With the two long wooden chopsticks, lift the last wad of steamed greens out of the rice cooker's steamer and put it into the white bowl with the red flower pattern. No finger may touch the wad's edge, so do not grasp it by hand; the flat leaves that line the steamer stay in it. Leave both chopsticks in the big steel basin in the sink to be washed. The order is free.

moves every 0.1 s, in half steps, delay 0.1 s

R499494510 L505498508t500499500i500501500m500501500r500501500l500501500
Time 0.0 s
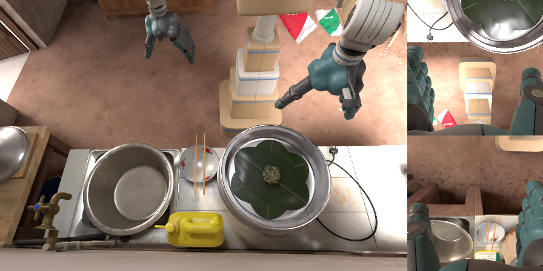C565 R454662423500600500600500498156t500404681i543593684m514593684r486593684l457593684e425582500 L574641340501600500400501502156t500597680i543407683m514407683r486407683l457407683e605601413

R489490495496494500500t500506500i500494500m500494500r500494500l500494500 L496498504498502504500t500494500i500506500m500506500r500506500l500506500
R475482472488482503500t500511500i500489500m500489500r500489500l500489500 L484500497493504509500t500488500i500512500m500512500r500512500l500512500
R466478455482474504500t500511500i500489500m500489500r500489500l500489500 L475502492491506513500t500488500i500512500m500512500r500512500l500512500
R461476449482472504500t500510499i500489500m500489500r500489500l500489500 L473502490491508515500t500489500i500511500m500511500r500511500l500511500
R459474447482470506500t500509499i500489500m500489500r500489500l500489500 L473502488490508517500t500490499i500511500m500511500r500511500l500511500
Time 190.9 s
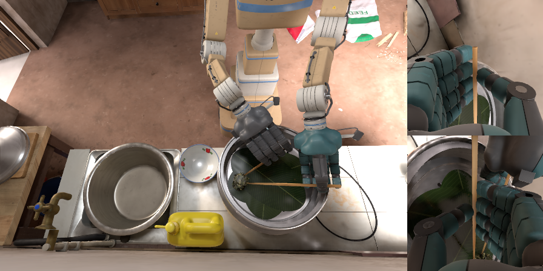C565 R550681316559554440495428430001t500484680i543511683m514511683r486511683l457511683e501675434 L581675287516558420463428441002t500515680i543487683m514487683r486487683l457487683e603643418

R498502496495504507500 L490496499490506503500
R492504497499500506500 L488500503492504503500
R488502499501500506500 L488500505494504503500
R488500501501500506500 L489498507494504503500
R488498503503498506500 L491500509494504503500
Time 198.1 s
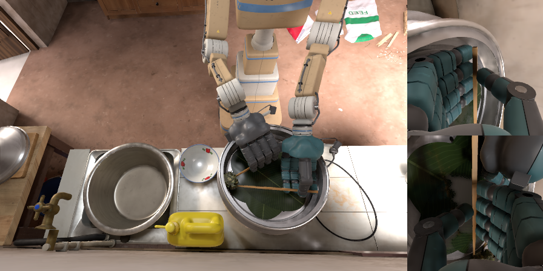C565 R539686312539571442523431431001t500484680i543511683m514511683r486511683l457511683e502669429 L570688286499552415487415448002t500515680i543487683m514487683r486487683l457487683e603650421

R504496502496502502500 L507500511502500504500
hold
hold
hold
R502496504
hold
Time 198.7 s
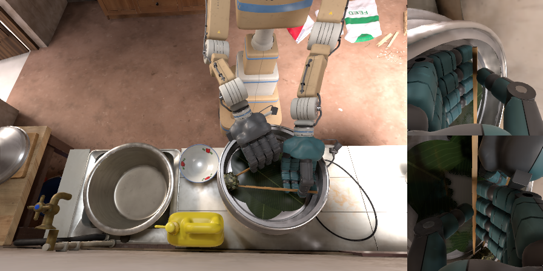C565 R539686312537571440523430432001t500484680i543511683m514511683r486511683l457511683e503669429 L570689286498553415489416447002t500515680i543487683m514487683r486487683l457487683e603650421

L503494512
hold
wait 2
R502496504498502502500 L505494510500500502500
R504496504496502502500 L503492510
R504494504496502502500 L505492510500500504500
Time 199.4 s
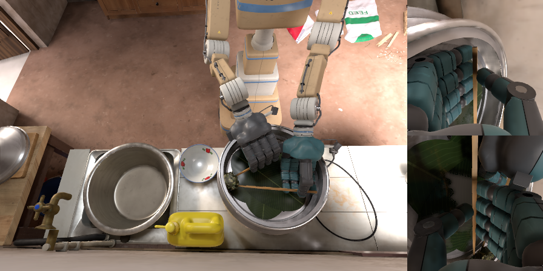C565 R539686312536570439523430433001t500484680i543511683m514511683r486511683l457511683e503670430 L570688286497553416489416447002t500515680i543487683m514487683r486487683l457487683e603649420

R504494502494504505500 L505494512
R504494502494502505500 L505494512502500504500
R504494504494502505500 L503492512502500504500
R504492504494502505500 L505490510502500504500
R504494504494500505500 L505494512502502504500
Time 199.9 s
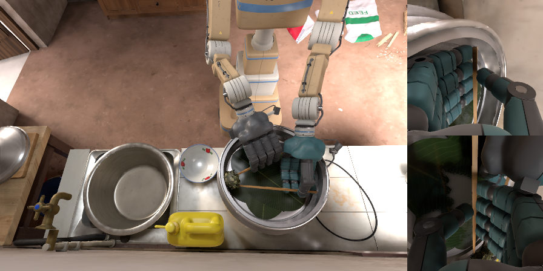C565 R539686312532569435524428435001t500484680i543511683m514511683r486511683l457511683e505673431 L570688286496555417492417445002t500515680i543487683m514487683r486487683l457487683e603648420

R504494504496500504500 L505492512502502504500
L505494512
R502494504498500502500 L505492510500500502500
hold
hold
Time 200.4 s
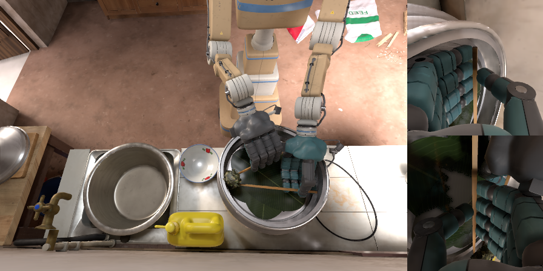C565 R539685312531568433526427437001t500484680i543511683m514511683r486511683l457511683e506673432 L570688286494556417494417444002t500515680i543487683m514487683r486487683l457487683e604648420

R504494504500500498500 L505490512500500498500
R504490504502500496500 L507484511500500496500
R504484502501500494500 L507480511499500494500
R504480502503500494500 L507476509499500494500
R506480503504500496500 L507472509499500494500
